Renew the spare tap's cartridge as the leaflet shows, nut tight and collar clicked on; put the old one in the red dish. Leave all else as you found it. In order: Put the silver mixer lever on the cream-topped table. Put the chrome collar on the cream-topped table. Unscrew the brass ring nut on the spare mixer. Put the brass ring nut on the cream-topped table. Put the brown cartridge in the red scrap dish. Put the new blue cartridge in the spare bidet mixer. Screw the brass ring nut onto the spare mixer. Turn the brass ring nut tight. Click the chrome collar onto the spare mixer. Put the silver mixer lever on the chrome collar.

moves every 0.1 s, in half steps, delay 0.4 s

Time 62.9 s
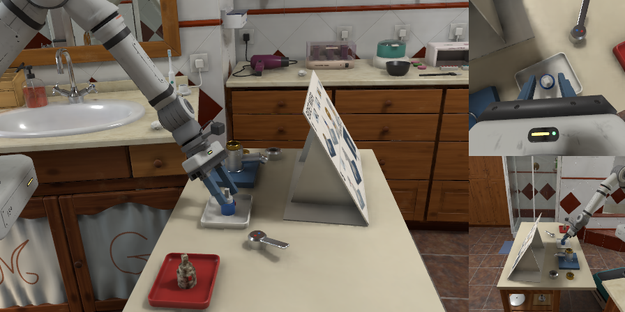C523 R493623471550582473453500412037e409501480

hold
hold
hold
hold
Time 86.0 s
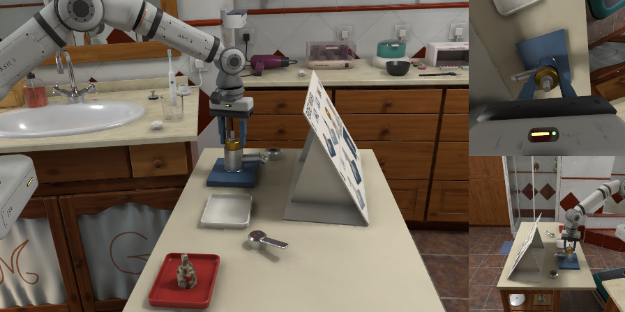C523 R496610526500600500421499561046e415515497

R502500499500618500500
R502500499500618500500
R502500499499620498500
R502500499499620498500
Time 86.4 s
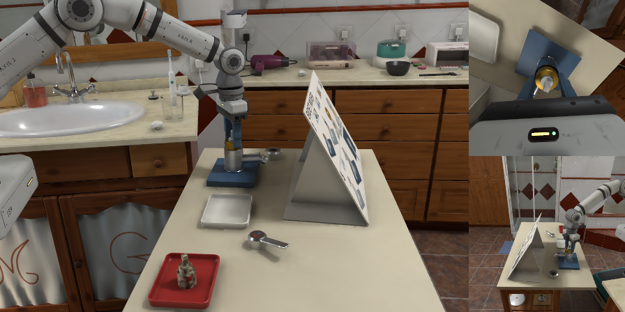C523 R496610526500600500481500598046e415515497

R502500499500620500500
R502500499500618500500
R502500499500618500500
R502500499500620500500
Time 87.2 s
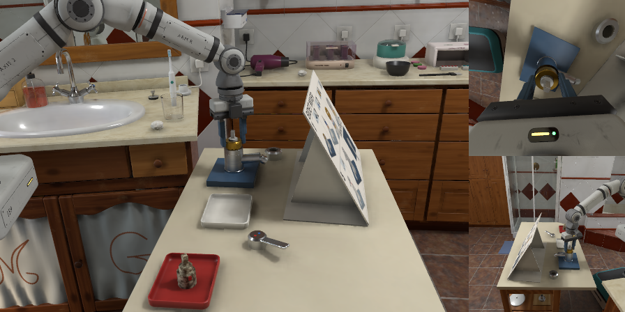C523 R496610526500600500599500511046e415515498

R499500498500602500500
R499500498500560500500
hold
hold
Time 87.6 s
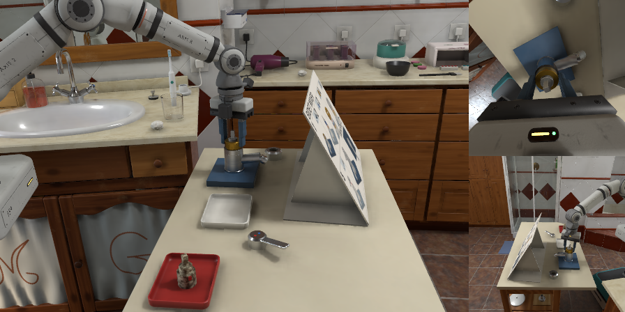C523 R496610526500600500568500427046e415515498

hold
R500500500500500500510
hold
hold
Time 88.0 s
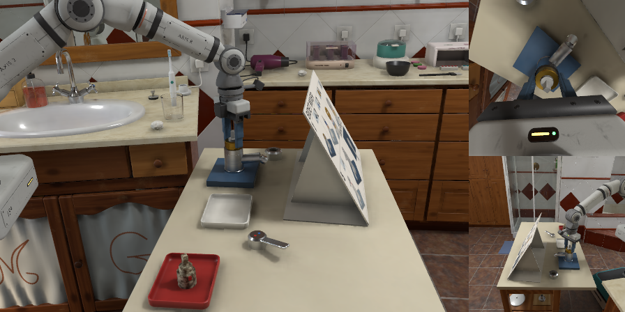C523 R496610526500600500555500417046e415515497

hold
R500498500500482500500
R500498500500440500500
R500500500500402500500
R499500498500384500500
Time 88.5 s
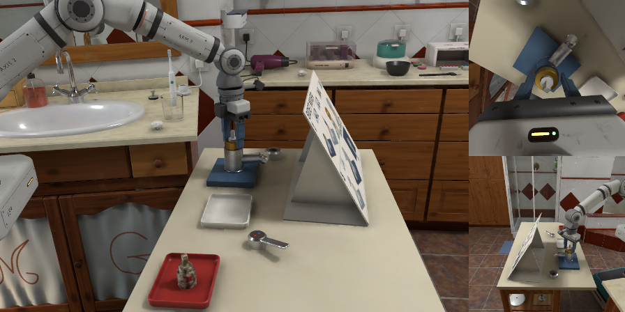C523 R496610526500600500555500417056e416515498

R499500498500382500500
R500498500500382500500
R500498500500380500500
R500500500500380500500
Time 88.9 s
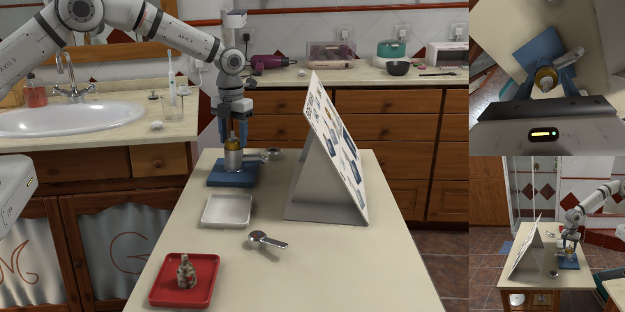C523 R496610525500600500595500469056e416515497

R500500500500382500500
R498500501500382500500
R498498501500380500500
R500498500500380500500
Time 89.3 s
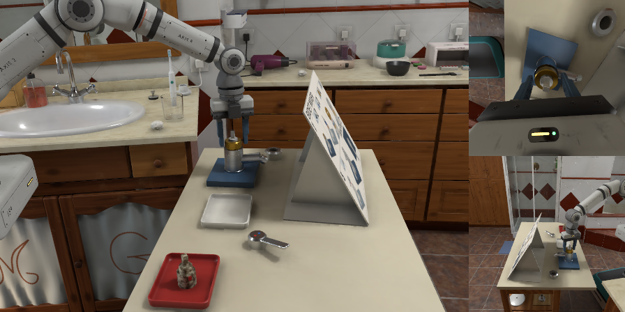C523 R496610525500600500587500549056e415515497

R500498500500382500500
R500500500498382501500
R500500500498382501500
R500500500500380500500
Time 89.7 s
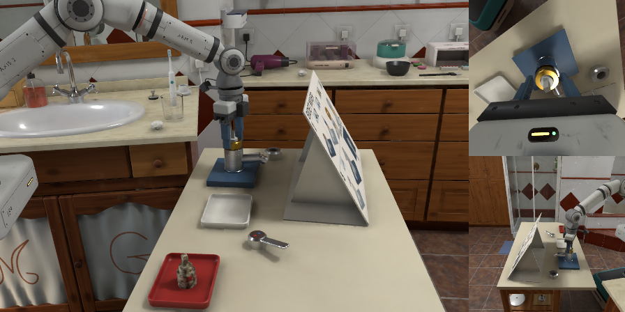C523 R496610526500600500523500597056e415514497

R500500500500380500500
R498500499500382500500
R498500501500382500500
R500500500500382500500
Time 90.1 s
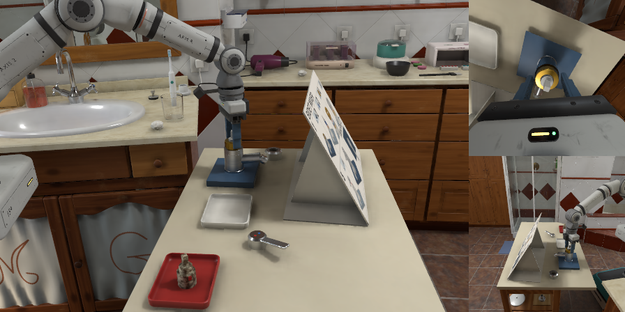C523 R496610526500600500453500588056e416515498

R500498500500380500500
R500498500500380500500
R500498500500382500500
R500500500500382500500
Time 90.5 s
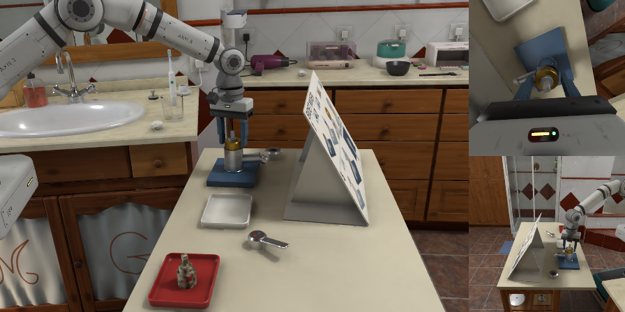C523 R496610526500600500401500515056e415515497

R499500498500382500500
R500500500500380500500
R500500500500380500500
R500500500500382500500
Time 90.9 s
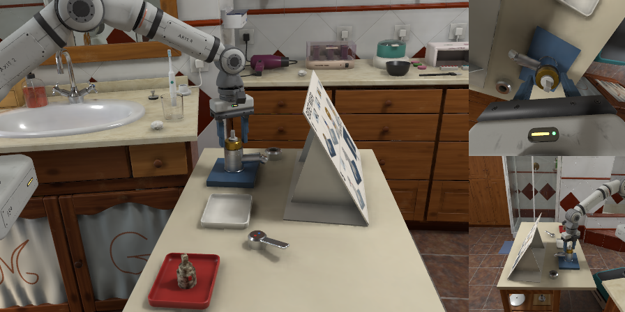C523 R496610526500600500416500446056e416515497

R498500501500400500500
R498498501500440500500
R500498500
hold
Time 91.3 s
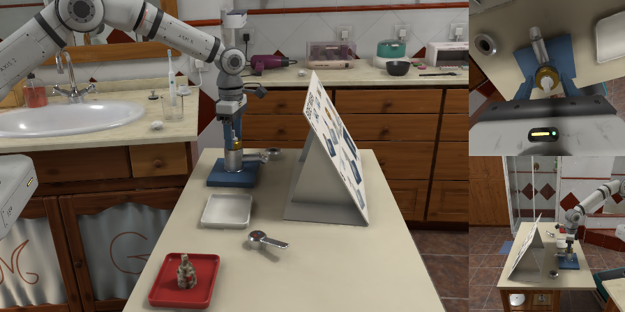C523 R496610526500600500483500401056e416515498

R499500498500502500483
hold
hold
hold
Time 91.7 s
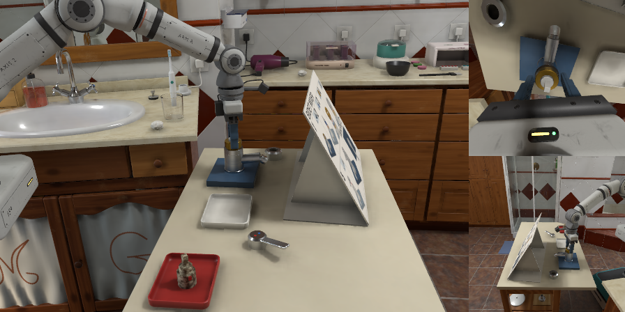C523 R496610526500600500510500401056e416515498

R500500500500516500500
R500500500500558500500
R500500500499598498500
R500500500499616498500
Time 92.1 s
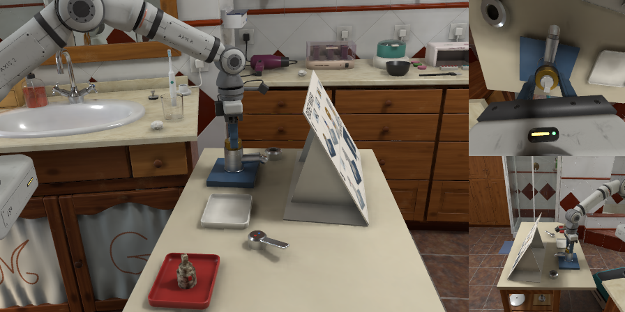C523 R496610526500600500509500400047e416515498

R500500500500620500500
R500500500500620500500
R500500500500620500500
R500500500500618500500
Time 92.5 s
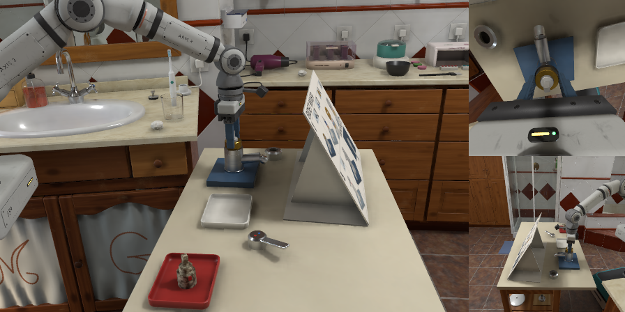C523 R496610526500600500455500411047e415515498

R500500500500618500500
R500500500500618500500
R500500500500620500500
R500500500500620500500
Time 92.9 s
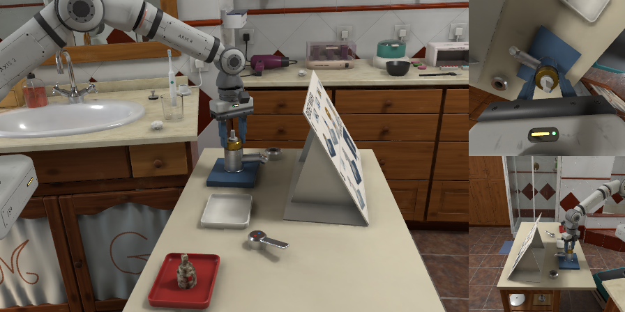C523 R496610526500600500402500483047e416515498

R502500499499620498500
R502500499499618498500
R502500499499618498500
R502500499499618498500
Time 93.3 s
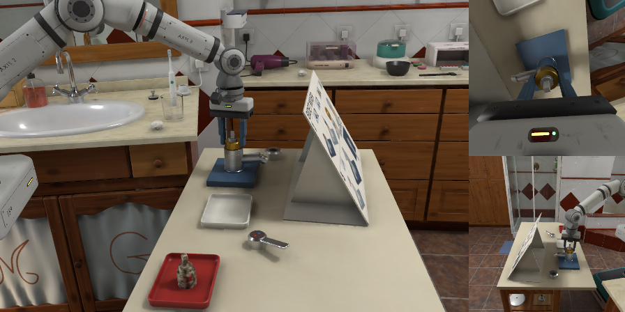C523 R496610526499600500415500553047e416515498

R502500499499620498500
R502500499499620498500
R502500499499620498500
R502500499500618500500
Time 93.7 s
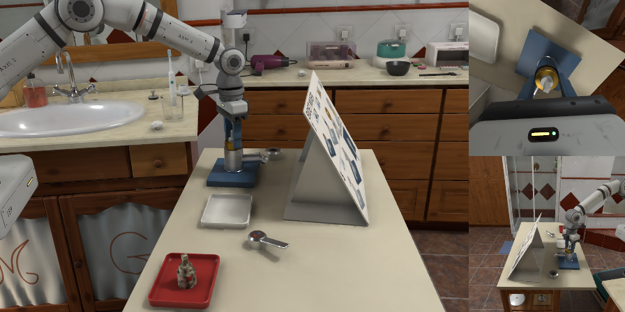C523 R496610526500600500491500600047e416515497

R502500499500618500500
R502500499500620500500
R501500498500620500500
R501500498500618500500
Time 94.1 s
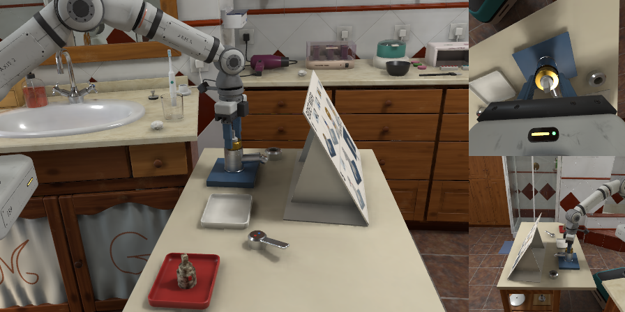C523 R496610526500600500567500574047e415515498

R501500498500618500500
R501500498500620500500
R501500498500620500500
R501500498500620500500
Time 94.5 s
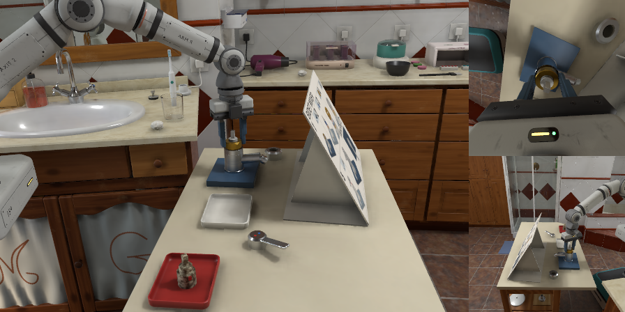C523 R496610526500600500600500501047e416515497

R499500498500602500500
R499500498500560500500
hold
hold
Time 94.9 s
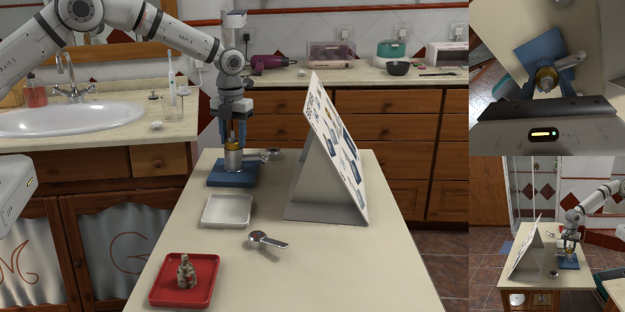C523 R496611526500600500575500434047e416515497

hold
R499500498498500501510
hold
hold
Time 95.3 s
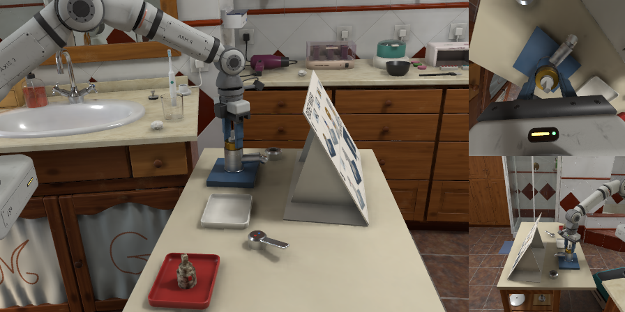C523 R496611526500600500555500416047e415515497

hold
R500498500500482500500
R501498502500440500500
R500500500500402500500
R500500500500384500500
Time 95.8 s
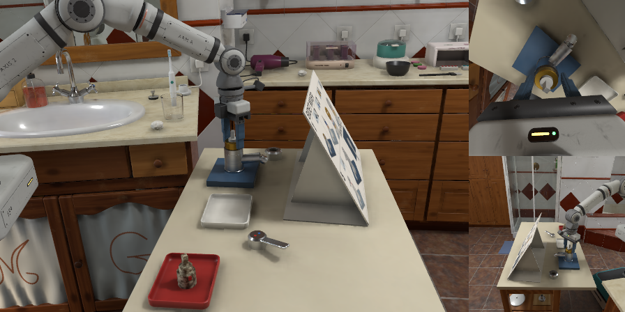C523 R496611525500600500555500417057e416515498

R500500500500380500500
R500498500500380500500
R498500501500382500500
R500500500500382500500
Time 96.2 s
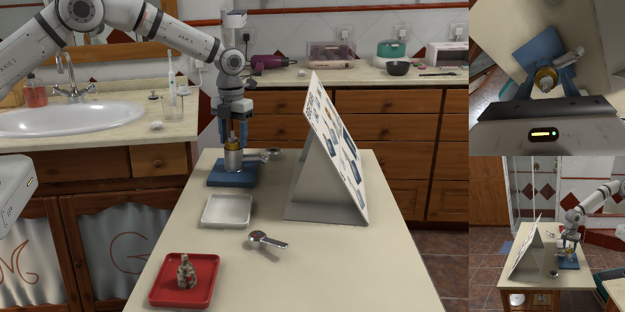C523 R496611526500600500591500459057e416515498

R500500500500380500500
R500498500500380500500
R500498500500382500500
R500498500500382500500
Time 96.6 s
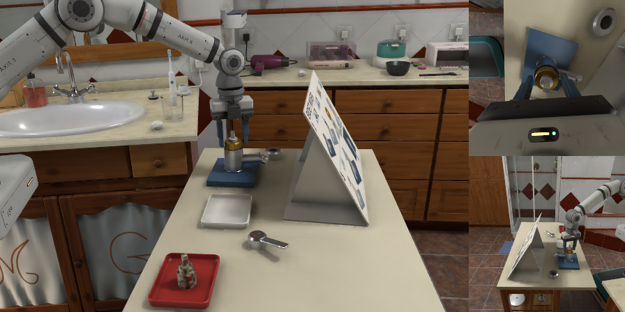C523 R496611526500600500587500549057e415515498

R500500500498382501500
R500500500498380501500
R498500501498380501500
R498500501501382502500
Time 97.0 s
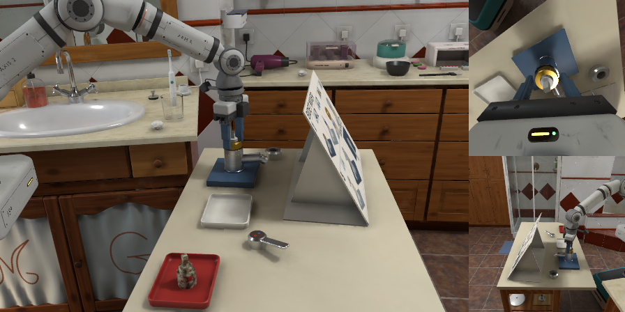C523 R496610526501600500533499594057e415514497

R500500500501382502500
R500498500500382500500
R499500498500380500500
R498498499500380500500
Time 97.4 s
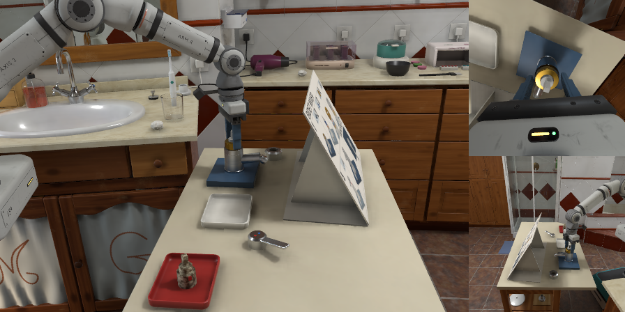C523 R496611526500600500453500588057e416515498

R500500500500382500500
R500500500500382500500
R500500500500382500500
R500500500500380500500
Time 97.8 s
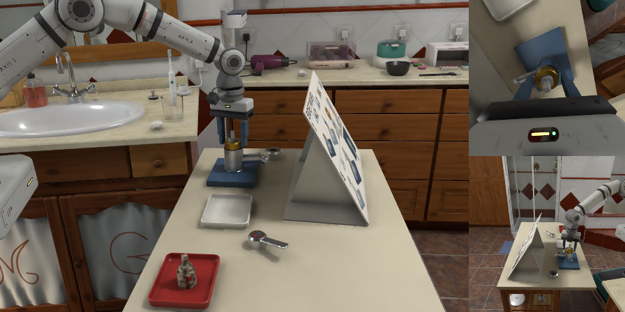C523 R496610525500600500401500514057e416515497

R500500500500380500500
R500498500500382500500
R500498500500382500500
R500500500500382500500
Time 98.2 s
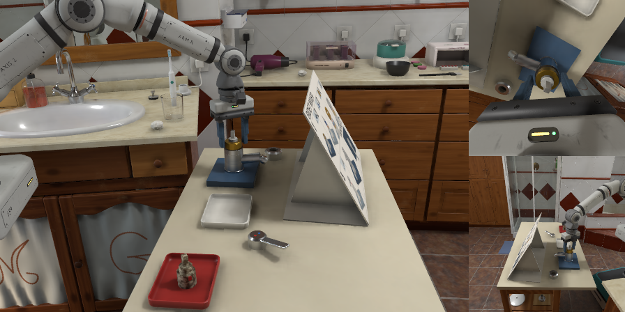C523 R496611526500600500416500446057e416515497

R498500501500398500500
R498500501500440500500
hold
hold
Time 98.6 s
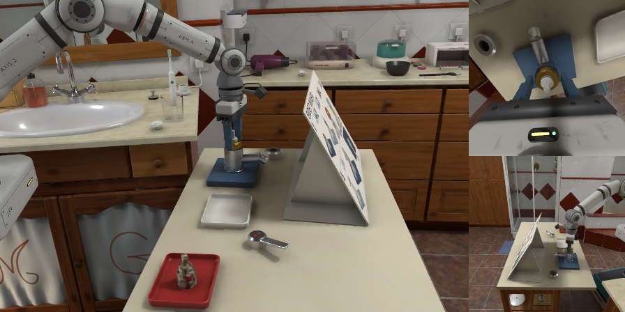C523 R496611526500600500493500400057e416515498

R499500498500500500479
hold
hold
R500498500
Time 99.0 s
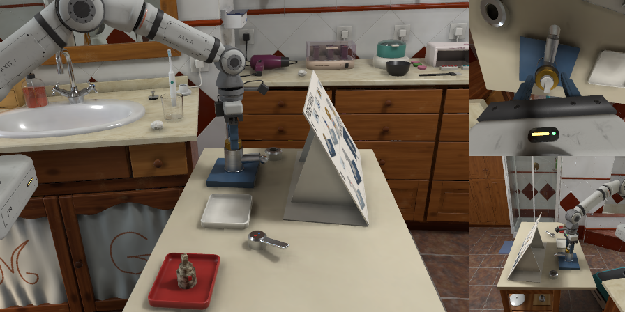C523 R496611526500600500510500400057e416515498

hold
hold
R500498500500518500500
R500498500500558500500
R500498500499594498500
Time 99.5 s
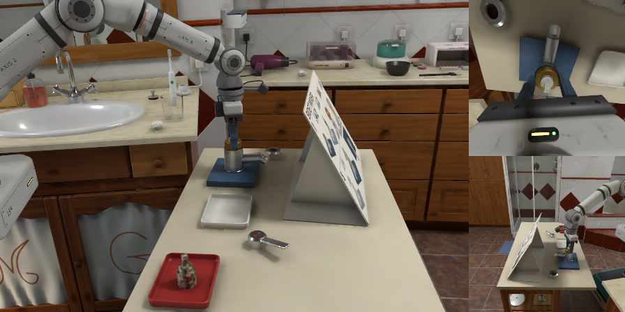C523 R496611526500600500510500401047e416515498

R500498500499610498500
R500498500500614500500
R500498500500614500500
R500498500500614500500
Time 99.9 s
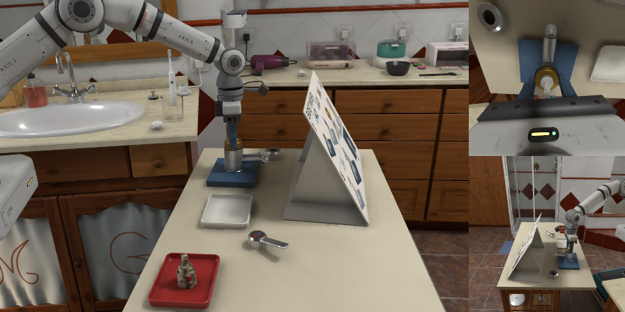C523 R496611526499600500485500401047e416515498

R500498500500614500500
R500498500499610498500
R500498500499600498500
R500498500499588498500
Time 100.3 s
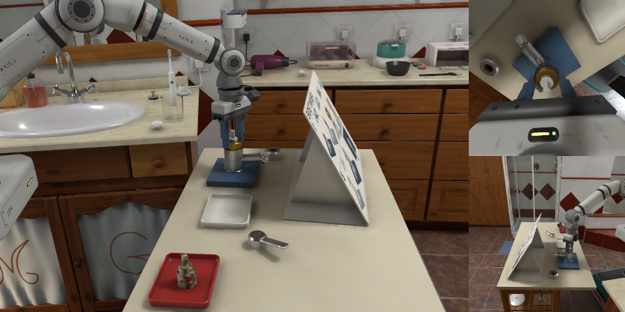C523 R496611526500600500419500441047e416515498

R500498500502574499500
R500498500500556500500
R500500500500532500500
hold
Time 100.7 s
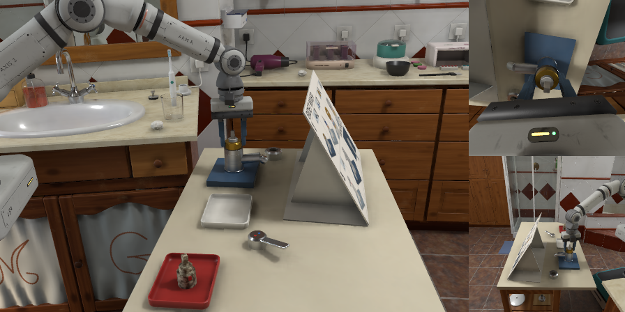C523 R496611526500600500400500509047e416515498

hold
R499500498500504500520
hold
hold
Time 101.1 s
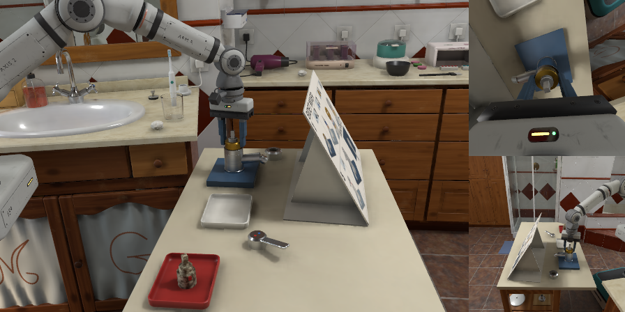C523 R496611526500600500408500539047e416515498

R500498500
hold
hold
R500500500
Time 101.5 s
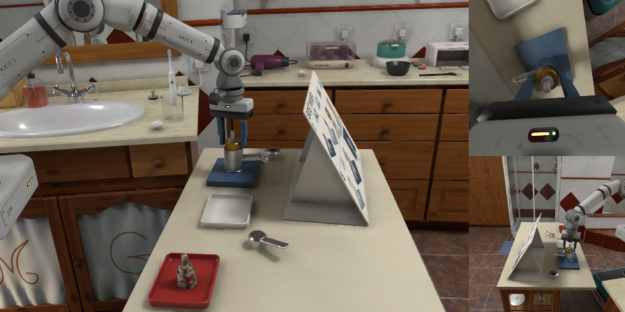C523 R496611525500600500409500541062e416515498

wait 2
R500474500
R500446500500498500500
R501426504499496498500
R500428508499490496500
R503450520498474492500
